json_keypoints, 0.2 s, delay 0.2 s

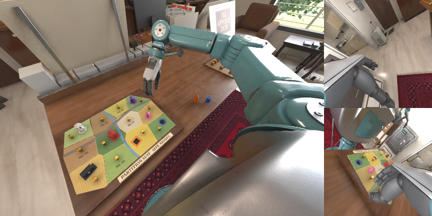R 515 -254 95, 0 1 -100, -35 94 1, 31, tips 15 24 125, 24 70 126, 7 70 126. L 95 539 309, 0 0 -100, -78 -63 0, 96, tips 15 12 123, 21 -106 124, 4 -106 125. Base. Head -39 52. Camera 199 -48 437, 48 -39 -78, -63 -78 0
{"right": {"points": [515.4, -255.1, 215.2, 524.3, -278.0, 95.0, 506.1, -230.0, 95.5], "thumb": [14.6, 23.7, 124.7], "index": [23.5, 69.9, 126.1], "middle": [6.6, 70.0, 125.5]}, "left": {"points": [94.8, 538.8, 429.3, 49.6, 502.7, 309.2, 140.0, 575.3, 309.4], "thumb": [15.2, 12.0, 123.1], "index": [21.2, -105.7, 124.2], "middle": [4.1, -106.2, 125.3]}, "base": [0.0, 0.0, 0.000], "head": [-0.683, 0.901]}

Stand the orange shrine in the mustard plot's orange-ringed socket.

{"right": {"points": [444.7, -354.3, 214.1, 459.5, -374.9, 94.0, 429.6, -333.0, 94.2], "thumb": [14.7, 23.4, 124.7], "index": [23.5, 69.9, 126.0], "middle": [6.6, 69.7, 125.5]}, "left": {"points": [94.7, 538.9, 429.3, 49.5, 502.8, 309.2, 139.9, 575.4, 309.3]}, "base": [0.0, 0.2, 0.000]}
